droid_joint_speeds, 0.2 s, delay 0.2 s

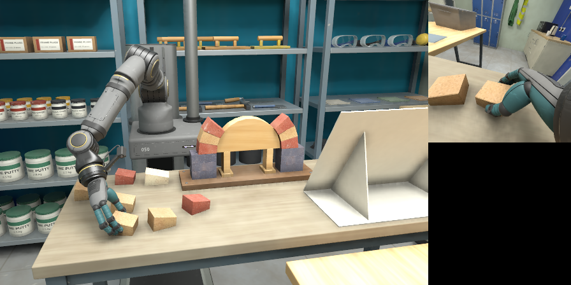R joints 4 58 -27 81 99 47 -66, 625 -94 21, 12 53 -84, 98 -21 1, 44, tips 13 11 104, 17 68 105, 3 69 105. Torso joints 583. Base. Camera 1329 -2 423, -94 17 -30, 18 98 -1

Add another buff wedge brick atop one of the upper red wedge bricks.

[-0.08, -0.26, -0.10, 0.07, -0.23, 0.04, 0.26, 0.63, 0.000, 0.000, 0.000, 0.000, 0.000, 0.000, 0.000, 0.000, 0.000, 0.000, 0.000, 0.000, 0.00]
